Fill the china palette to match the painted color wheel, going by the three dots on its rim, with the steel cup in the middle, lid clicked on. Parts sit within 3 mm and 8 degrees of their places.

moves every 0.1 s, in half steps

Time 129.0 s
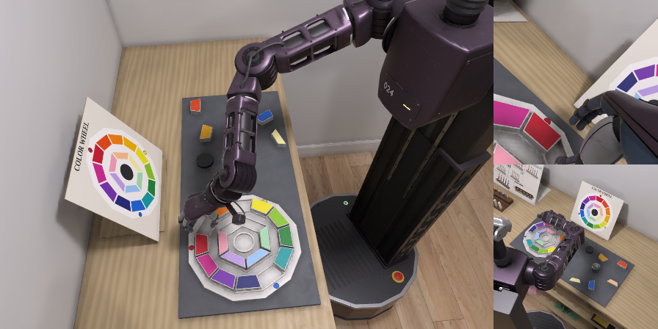C554 R471700358499600499401499489042t513512604i520566605m505567606r491534552l481533547e505634426

R524494633l501500503
R523500635r500500502
R523500635r500500502l500500501e503484632
R525500635e514482626
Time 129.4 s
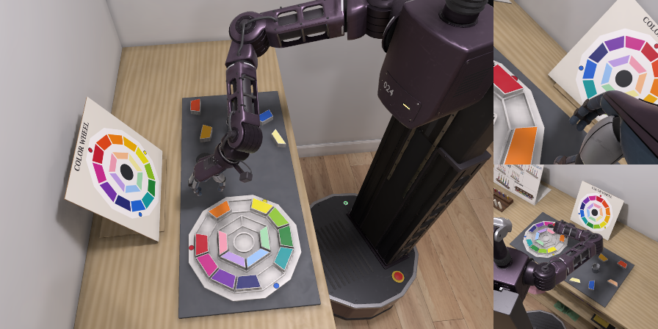C554 R475700384499600499401499488041t513512604i520566605m505566606r491534554l482533550e503632451

R525500635e525482626
R526500636502498499500r500500501e537482627
R525500635e547480626
R525498635e559480623
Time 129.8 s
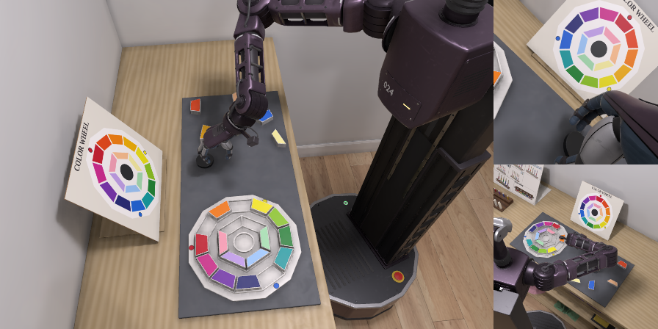C554 R479700410499600500401499487041t513512604i520566605m505566606r491534555l482533550e509628475

R524498633e570480617
R526500632e581478612
R524500633e587474602
R524500633e594470594
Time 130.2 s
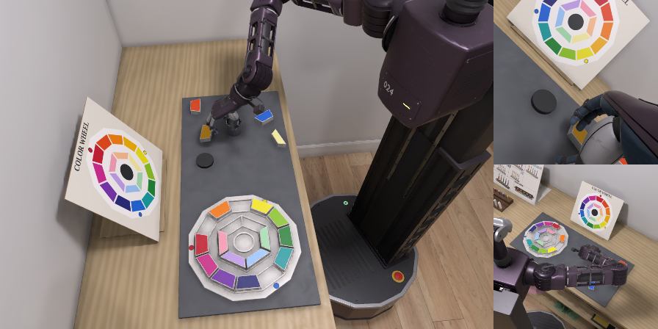C554 R483700436499600500401499487041t513512604i520566605m505566606r491534556l482533550e523624497

R524500633499498498500
R523500631
R522504634
R520512626
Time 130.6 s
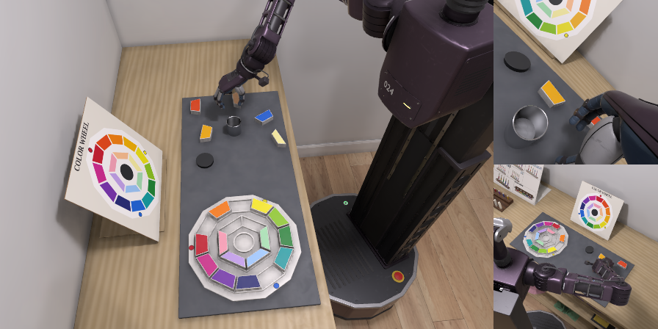C554 R487700462500600499401500486041t513512604i520566605m505566606r491534556l482533550e543618512

R517536605
R514558575
R508548540
hold
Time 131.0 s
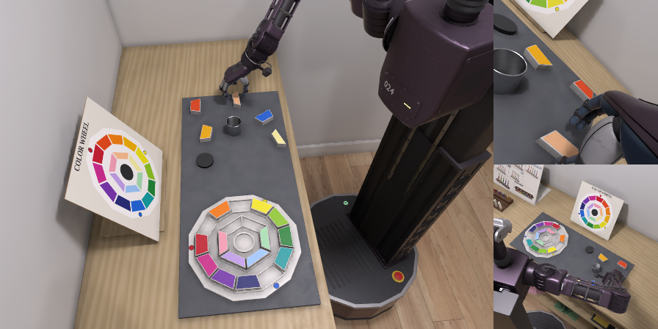C554 R490708478500600499401500486041t513512604i520566605m505566606r491534556l482533550e548617514

R500502500
hold
hold
R497518499501498502500t500503500i500499500m500498499
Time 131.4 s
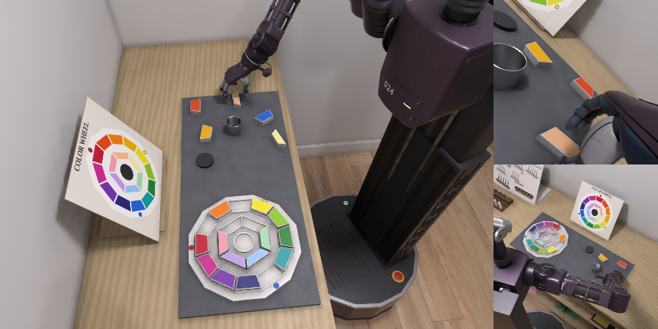C554 R490709479500600499401500486041t513512604i520566605m505566606r491534556l482533550e548617514

R497534499t500508499i500497500m500496499r500500499l500500499
R497530499500498500500t500502500i500499500m500498500r501500500l501500500
R499514498t500506500i500496500m500496500r500500499l500500499
Rt500501500i500499500m500499500r500500501l500500501
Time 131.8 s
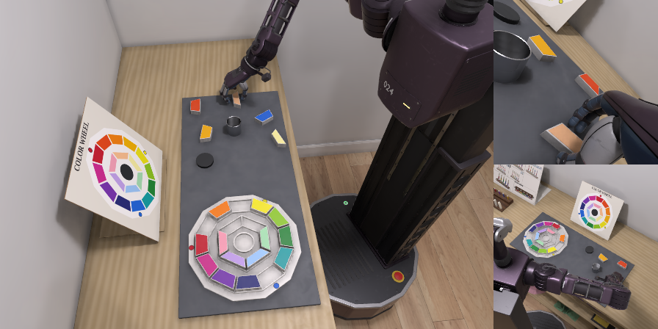C554 R490714479500600499401500485034t513517604i520564605m505563605r492534555l482533550e545619513

Rt500499500
R502498499m500501500
Rt500510500i500489500m500489500
Rt500511500
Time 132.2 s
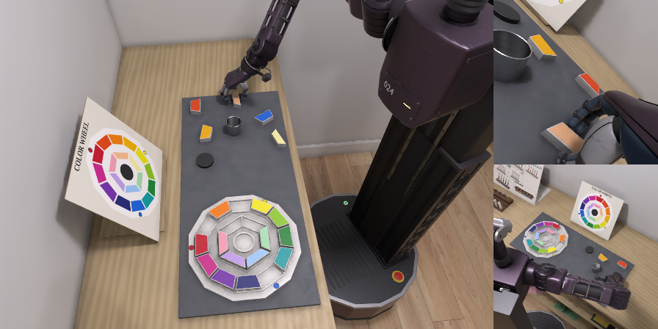C554 R490714479500600500401500485033t513517604i520563605m505562605r492534556l482533550e545619513

Rt500511500i500489500m500489500
Rt500503499i500499499m500499499r500500499l501500499
Rt501508497i499498498m500498498r500500497l501500498
Rt501513496i499496498m499496497
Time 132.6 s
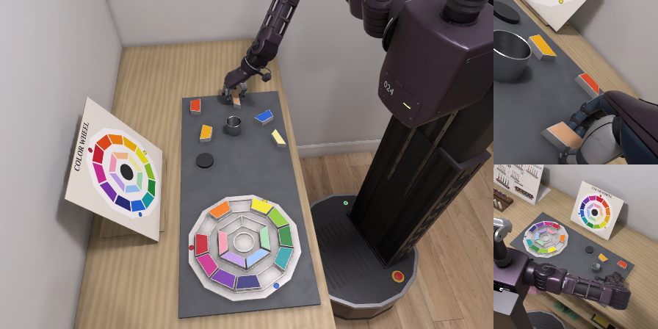C554 R490714479500600500401500485019t513524604i520555605m506555605r492534555l482533550e545619513

Rl501500498
R499498498i499493499m500494498r500500498l500500498
R499482498r500500498
R501454497r500500498l500500498
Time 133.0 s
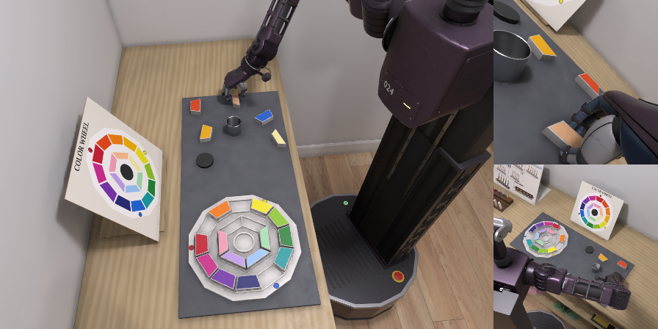C554 R490713479500600500401500485017t513525604i519555605m505555605r492534553l482533547e545619513

R500432482500492500500r500500498l500500498
R502422453500478500500
R500436418500460500500r500500498l500501498
R497464388500446500500
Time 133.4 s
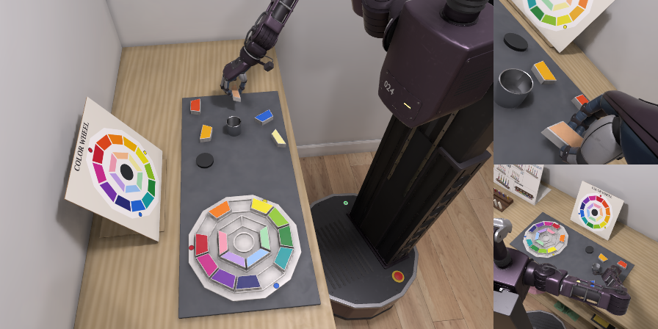C554 R490700472500600500404500473017t513525604i519555605m506555605r492534550l482533545e551615515

R497490368500436500500
R498498361500432500500i500494498m499494498r500501498l500501499
R499500365500434500500
R499500365500434500500
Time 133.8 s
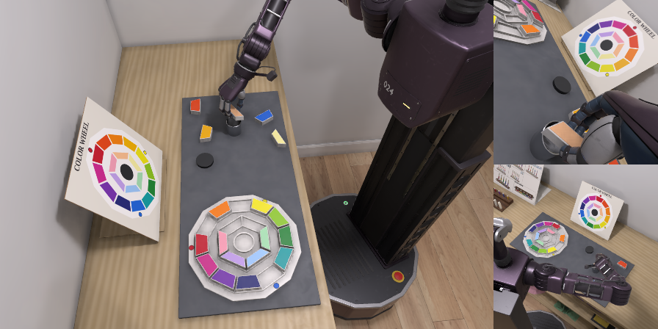C554 R490698446500600500424500435017t513525604i520555605m505554605r492534548l482535544e539620509

R499500363500432500500e415524439
R499500363500432500500e412516427
R499498363499432503500r500501499l500500499e410506415
R501498364498432501500e413506402
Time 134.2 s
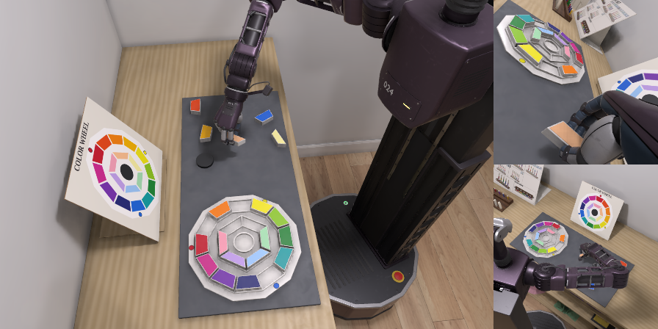C554 R489699420500600500460500408017t513525604i520554605m505554605r492535548l482535543e522624495

R499498365500432500500e418508391
R499498365500434500500
R500498362498434501500
R501500364498432501500
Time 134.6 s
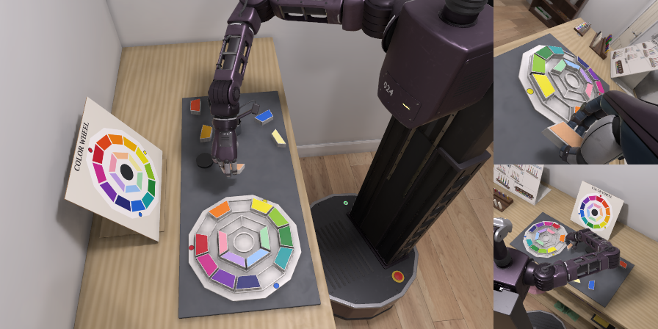C554 R489698394500600500503500400017t513525604i520554605m505554605r492535547l482535543e508627473

R501504364500432500500
R501514364500434500500
R502528379498440501500
R501542406498454501500
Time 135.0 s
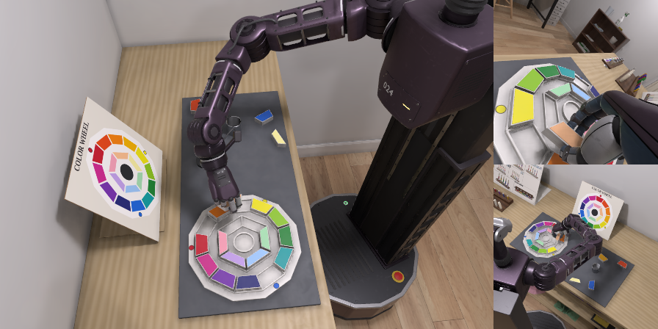C554 R489701369501600500545500411017t513525604i520554605m505554605r492535547l482535543e503636444

R503540441499470503500
R502524472
hold
hold
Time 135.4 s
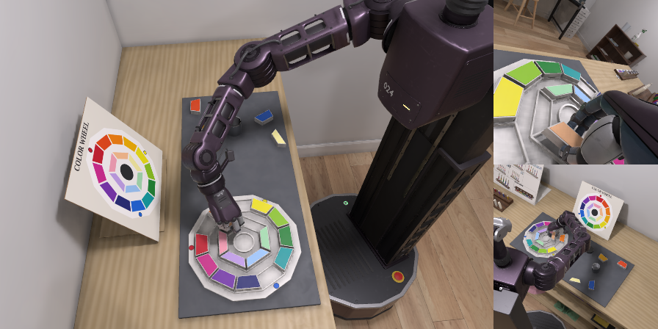C554 R489707361501600500557500418017t513525604i520554605m505554605r492535547l482535543e506641432

hold
hold
hold
R504498500
hold
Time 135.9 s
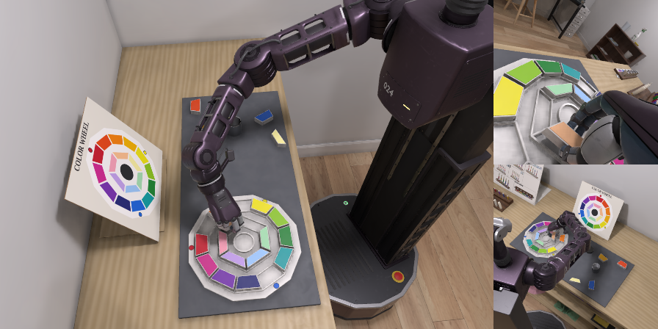C554 R489707361500600500557500418017t513525604i520554605m505554605r492535547l482535543e506641432

hold
hold
hold
R502502499500498500500
R502508499500496500500
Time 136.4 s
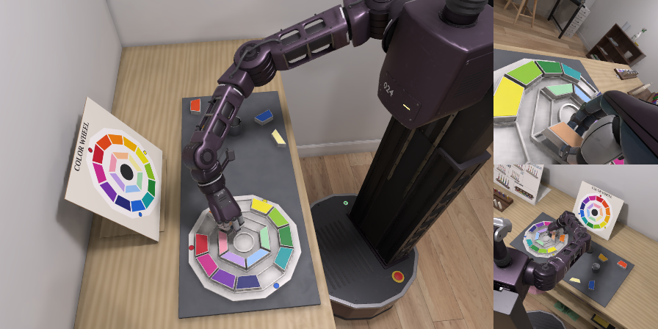C554 R489707362500600500557500418017t513525604i520554605m505554605r492535547l482535543e506641432

R504512498500496500500
R504512498
R502512499
R502512499
